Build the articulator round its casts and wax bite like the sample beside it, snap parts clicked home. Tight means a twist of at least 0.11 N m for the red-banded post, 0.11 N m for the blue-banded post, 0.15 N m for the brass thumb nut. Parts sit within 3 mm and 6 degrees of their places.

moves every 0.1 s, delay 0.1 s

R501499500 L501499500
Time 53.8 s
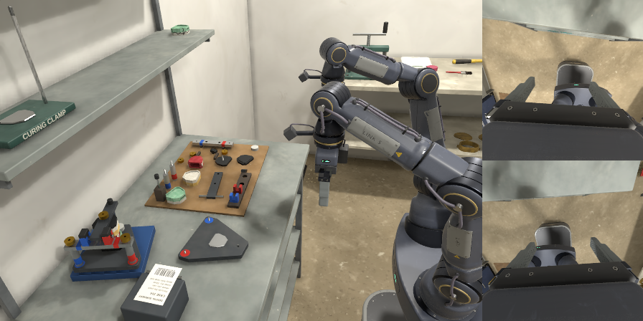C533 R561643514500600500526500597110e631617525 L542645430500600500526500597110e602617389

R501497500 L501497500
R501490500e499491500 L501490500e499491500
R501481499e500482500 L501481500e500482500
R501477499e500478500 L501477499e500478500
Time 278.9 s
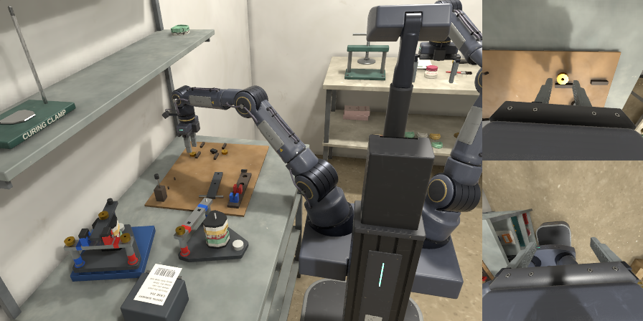C533 R658631559500600500597500474110e669605489 L434695578500600500531500595040e499628535

hold
hold
L500499499
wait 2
L501501499500500500497
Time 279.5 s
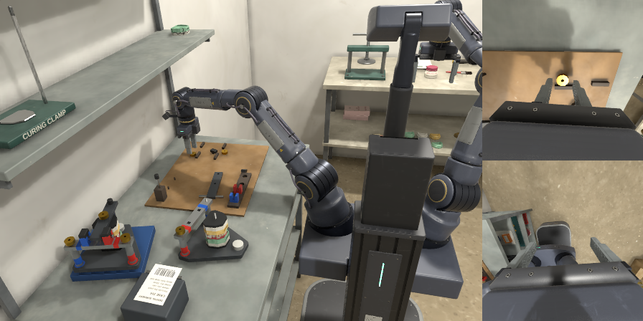C533 R658631559500600500597500474110e669605489 L434696578500600500531500595040e499628535

L501509499
L501516499
L501513499
L500505499
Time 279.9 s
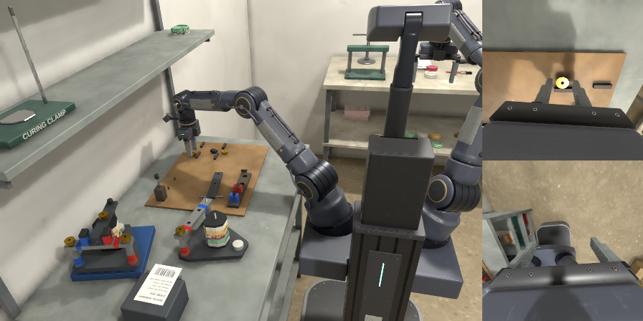C533 R658631559500600500597500474110e669605489 L435700578500600500531500595040e499629536

L500500499
hold
L501499499500500501483
hold
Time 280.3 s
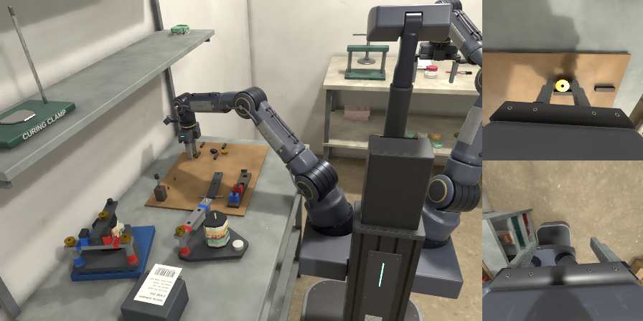C533 R658631559500600500597500474110e669605489 L434702578500600500531500595037e499629536

hold
hold
L501498498
L501494498
L500489499
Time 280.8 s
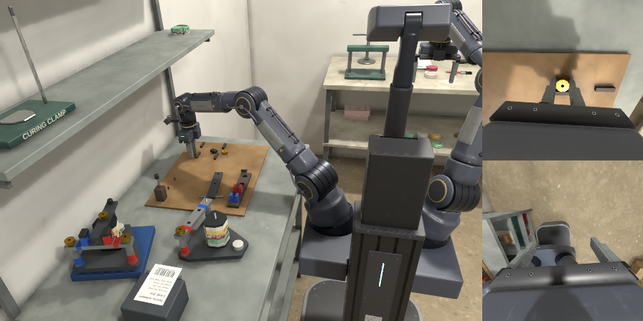C533 R658631559500600500597500474110e669605489 L435702578500600500531500595024e499629536

L500484499
L501484499
L501489499
L500495499
